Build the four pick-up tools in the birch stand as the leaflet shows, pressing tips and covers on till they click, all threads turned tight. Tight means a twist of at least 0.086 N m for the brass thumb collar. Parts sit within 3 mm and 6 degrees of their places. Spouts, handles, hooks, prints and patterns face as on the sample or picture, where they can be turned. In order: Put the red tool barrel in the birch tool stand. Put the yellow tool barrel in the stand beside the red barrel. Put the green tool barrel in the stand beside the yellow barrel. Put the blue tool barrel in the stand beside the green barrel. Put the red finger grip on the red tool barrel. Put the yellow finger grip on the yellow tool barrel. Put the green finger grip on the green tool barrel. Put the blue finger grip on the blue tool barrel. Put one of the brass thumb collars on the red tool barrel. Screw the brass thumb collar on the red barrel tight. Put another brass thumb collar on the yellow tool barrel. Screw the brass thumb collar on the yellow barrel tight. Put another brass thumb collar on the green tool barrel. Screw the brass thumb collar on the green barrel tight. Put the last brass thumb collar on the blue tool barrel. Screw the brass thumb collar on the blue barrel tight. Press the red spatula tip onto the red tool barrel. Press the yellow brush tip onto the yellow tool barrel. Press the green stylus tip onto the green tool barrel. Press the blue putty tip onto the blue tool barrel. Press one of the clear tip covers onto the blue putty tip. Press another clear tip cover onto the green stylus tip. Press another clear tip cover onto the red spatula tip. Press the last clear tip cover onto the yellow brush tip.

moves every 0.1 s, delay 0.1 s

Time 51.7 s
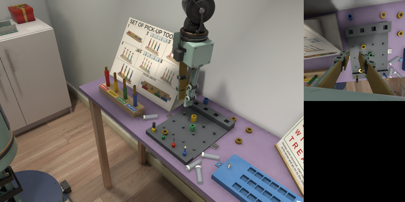C536 R534633437498600501545502411035e455460431

R521522488
R511516494
R504509498
R502504499
hold
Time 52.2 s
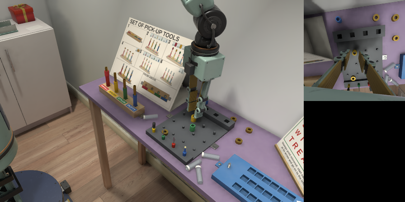C536 R542642432499600500545501411035e462470428

R500500500
R500501500
R500506500
R500511500
R500515500
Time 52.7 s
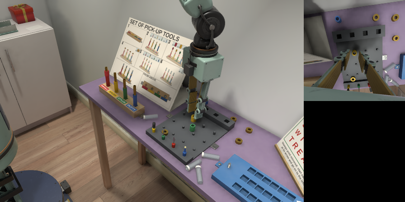C536 R541643432500600500545500411035e463470428

R500515500
R500513500
R500509500
R500504500
hold
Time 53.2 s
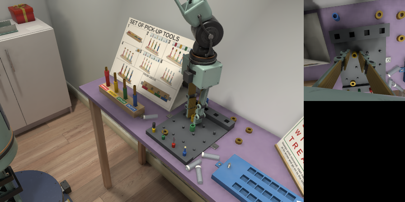C536 R541650432500600500545500411035e466474428

hold
R500500500500500500466
hold
hold
hold
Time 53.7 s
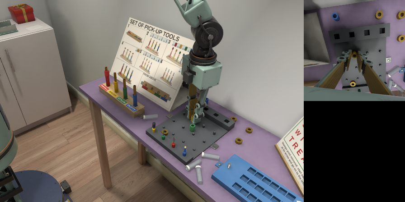C536 R542650432500600500545500411022e466475428

hold
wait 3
R497492501
R492484504
R478475511
R461474520
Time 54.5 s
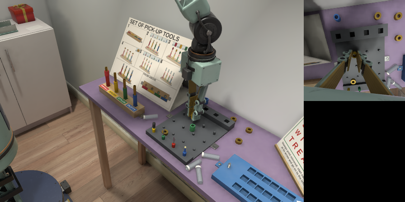C536 R540646433501600500545500411018e464472429

R454472523
R452474524
R452477525
R452477525
R451477525
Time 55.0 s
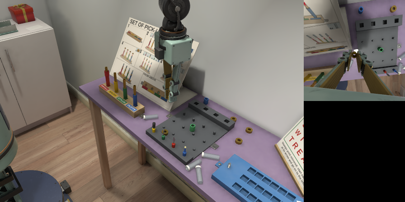C536 R516632445503600500545499411018e448453436

R450477525
R451478525
R451479524
R450479525
R450480526
